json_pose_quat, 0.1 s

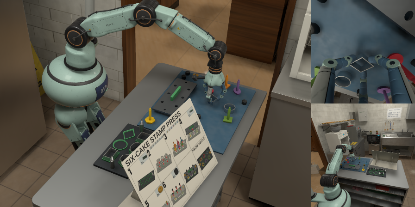R 650 -19 37, 1 0 -100, 15 99 0, 36, tips 0 -28 146, 20 12 145, -24 15 146. Base. Camera 859 -1611 1211, -23 76 -61, 95 30 2
{"arm": {"position": [0.650, -0.019, 0.037], "rotation": [0.005, 0.077, 0.997, -0.002], "gripper": 0.036, "thumb": [0.000, -0.028, 0.146], "index": [0.020, 0.012, 0.145], "middle": [-0.024, 0.015, 0.146]}, "base": [0.000, 0.000, 0.000]}

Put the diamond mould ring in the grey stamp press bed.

{"arm": {"position": [0.641, -0.028, 0.063], "rotation": [0.005, 0.079, 0.997, -0.002], "gripper": 0.021, "thumb": [0.000, -0.022, 0.144], "index": [0.018, 0.011, 0.145], "middle": [-0.019, 0.007, 0.143]}}
